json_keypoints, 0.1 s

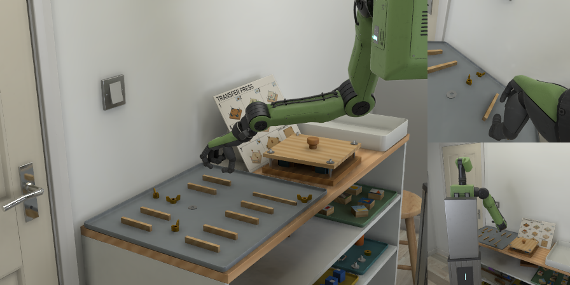R 467 -392 77, 12 -3 -99, 82 -56 11, 18, tips 17 24 106, 17 69 107, 6 44 74, -10 40 66. Base. Camera 631 1408 766, -8 -95 -31, -100 9 -2
{"arm": {"points": [453.1, -388.2, 196.2, 451.6, -381.4, 75.0, 482.5, -402.2, 79.2], "thumb": [17.3, 23.9, 106.3], "index": [17.0, 69.1, 107.4], "middle": [6.4, 43.8, 74.1], "ring": [-9.8, 40.4, 66.0]}, "base": [0.0, 0.0, 0.000]}

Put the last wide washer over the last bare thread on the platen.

{"arm": {"points": [501.4, -343.7, 178.5, 493.4, -337.4, 57.5, 526.7, -354.6, 60.2], "index": [17.4, 69.2, 107.4], "middle": [6.4, 43.8, 73.3], "ring": [-9.8, 40.4, 65.8]}}
